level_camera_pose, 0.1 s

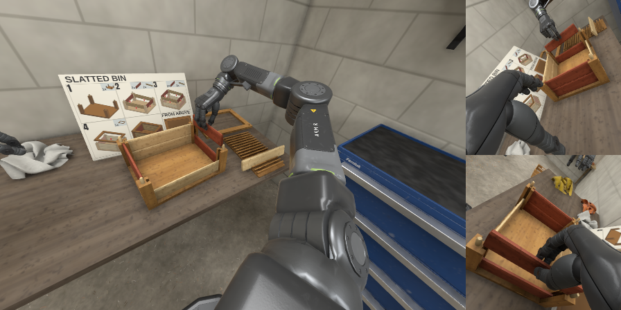R -59 318 524, -4 99 -10, -75 -10 -65, 4, tips 15 38 124, 23 56 125, 6 56 125, -10 43 56, -22 42 51. L -422 262 188, 20 94 29, -53 35 -77, 96, tips 15 12 123, 21 -106 124, 4 -106 125, -13 -107 122, -28 -104 102. Base. Head -54 36. Camera 475, 9 65 75, 99 -13 0
R485579381496599490425490435004t500500500i500500500m500500500r500500500l500500500 L394566297520594529447535423096t500500500i500500500m500500500r500500500l500500500 B500500500 E500500

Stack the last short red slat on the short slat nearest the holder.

R485580381496599490425490435000t502522491i498488495m500491496 L395566297 E501500
